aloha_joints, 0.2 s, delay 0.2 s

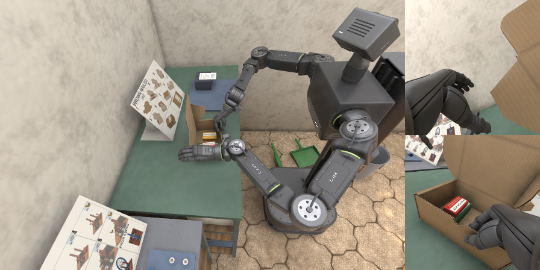R joints 83 40 -98 107 54 -43 77, 534 -26 58, -8 39 -92, 97 22 1, 0, tips 13 34 105, 18 45 106, 3 44 104, -11 42 103, -23 41 92. L joints 65 54 -72 110 -3 -57 93, 652 216 182, 72 -8 -69, -69 -20 -70, 70, tips 12 2 105, 18 -80 105, 3 -81 105, -10 -81 103, -23 -81 89. Torso joints 663. Base. Camera 486 679 844, 14 -65 -75, -99 -9 -10
[1.139, 0.934, -1.248, 1.915, -0.057, -1.001, 1.621, 0.87, 0.012, 0.002, 0.105, 0.018, -0.080, 0.105, 0.003, -0.081, 0.105, -0.010, -0.081, 0.103, -0.023, -0.081, 0.089, 1.451, 0.693, -1.702, 1.865, 0.940, -0.759, 1.347, 0.00, 0.013, 0.034, 0.105, 0.018, 0.045, 0.106, 0.003, 0.044, 0.104, -0.011, 0.042, 0.103, -0.023, 0.041, 0.092, 0.663, 0.000, 0.000, 0.000]

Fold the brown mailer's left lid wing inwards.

[1.155, 0.869, -1.247, 1.789, -0.054, -0.948, 1.606, 0.87, 0.012, 0.002, 0.105, 0.018, -0.080, 0.105, 0.003, -0.081, 0.105, -0.010, -0.081, 0.103, -0.023, -0.082, 0.089, 1.440, 0.688, -1.706, 1.856, 0.934, -0.755, 1.350, 0.00, 0.016, 0.057, 0.094, 0.017, 0.031, 0.100, 0.003, 0.041, 0.103, -0.010, 0.037, 0.101, -0.023, 0.041, 0.092, 0.662, 0.000, 0.000, 0.000]
